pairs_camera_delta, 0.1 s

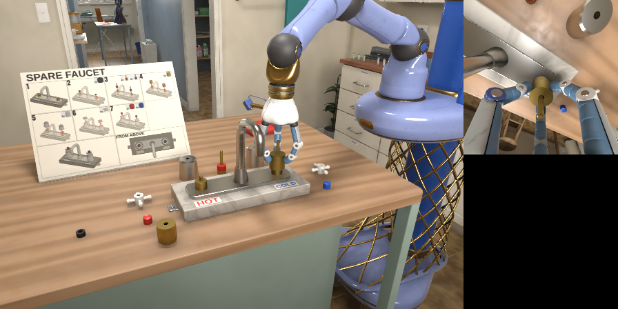R 113 2 871, -1 91 41, 91 -16 38, 36, tips 0 -25 147, 23 13 147, -23 13 147. Base. Camera 1290, -1 -91 -41

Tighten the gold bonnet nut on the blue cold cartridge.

position x=+0 y=+1 z=-1 rotation rx=-0.4 ry=+2.8 rz=+1.0 grip=-16 thumb thumb_x=+0 thumb_y=+8 thumb_z=-4 index index_x=-9 index_y=-5 index_z=-4 middle middle_x=+10 middle_y=-6 middle_z=-5 | base forward=+0 left=+0 turn_left=+0.0
